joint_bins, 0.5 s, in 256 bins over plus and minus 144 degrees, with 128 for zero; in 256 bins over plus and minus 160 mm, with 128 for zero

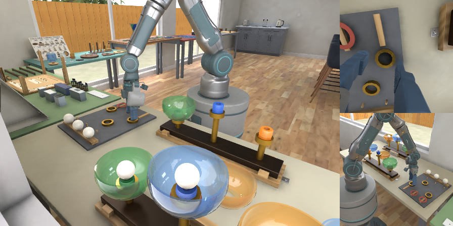R joints 4 29 121 8 30 -7, 486 -16 49, 1 7 -100, 7 100 7, 64. Torso joints 119. Base. Camera 737 805 484, -43 -79 -44, -88 47 1

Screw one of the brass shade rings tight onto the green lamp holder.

128 131 128 129 125 127 183 128 128 128 128
